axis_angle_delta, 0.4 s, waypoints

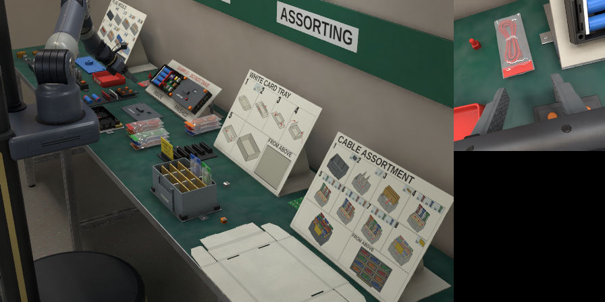R 517 524 58, 67 4 -74, 6 -100 0, 58. Base. Camera -443 -1992 1000, 45 78 -44, 87 -50 0

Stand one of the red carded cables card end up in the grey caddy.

position: 1.3 2.0 -0.9; rotation: 0.05 -1.00 0.01 5.2
base: 0.0 0.0 0.0
